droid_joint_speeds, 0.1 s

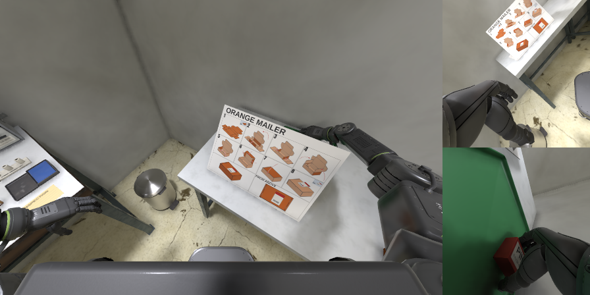R joints 58 48 -71 38 124 -38 -107, 646 -459 870, 42 -27 -87, 53 85 0, 66, tips 12 0 105, 18 78 106, 3 78 106, -10 79 102, -23 77 91. L joints 88 133 -108 134 108 -49 -55, 226 396 988, 0 0 -100, -74 67 0, 66, tips 12 0 105, 18 -79 105, 3 -78 105, -11 -79 102, -23 -80 90. Torso joints 788. Base. Head 0 52. Camera 128 0 1452, 62 0 -78, 0 -100 0

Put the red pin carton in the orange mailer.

[0.00, 0.00, 0.00, 0.00, 0.00, 0.00, 0.00, 0.43, 0.000, 0.034, 0.000, 0.000, -0.035, 0.000, 0.000, -0.039, 0.000, 0.000, -0.039, 0.000, 0.001, -0.039, -0.002, 0.00, 0.00, 0.00, 0.00, 0.00, 0.00, 0.00, 0.18, 0.000, 0.000, 0.000, 0.000, 0.000, 0.000, 0.000, 0.000, 0.000, 0.000, 0.000, 0.000, 0.000, 0.000, 0.000, 0.000, 0.000, 0.000, 0.00, 0.00, 0.00]
